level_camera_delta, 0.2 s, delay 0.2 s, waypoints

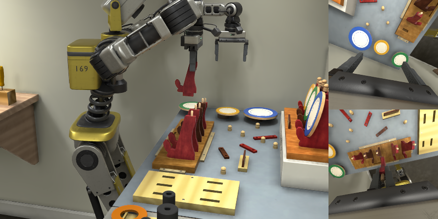R 106 321 1474, 0 100 0, -25 0 -97, 11. L 292 349 1793, 0 100 0, -100 0 5, 110. Base. Camera 640, 0 31 95, 100 0 0

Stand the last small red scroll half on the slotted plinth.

R516501554500500499489 L499500499499500500500 B499500500
